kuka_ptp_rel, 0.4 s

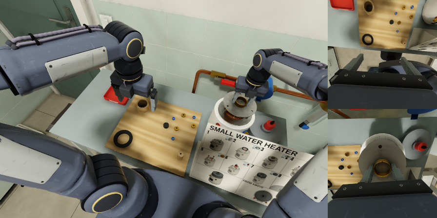R joints -2 45 13 76 -31 67 23, 558 -150 244, 0 0 -100, 6 -100 0, 50. L joints -38 -6 -21 115 -22 78 23, 313 219 378, 0 0 -100, 0 -100 0, 110. Torso joints 589. Base. Head 20 56. Camera 40 25 812, 53 19 -83, 34 -94 0

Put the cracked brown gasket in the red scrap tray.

R: PTP_REL {A1 -1.91, A2 -3.89, A3 0.78, A4 -4.43, A5 1.97, A6 8.18, A7 -1.72}
R: GRIP(36.5)
L: PTP_REL {A1 -1.96, A2 14.63, A3 3.07, A4 -6.32, A5 4.97, A6 -6.41, A7 6.17}
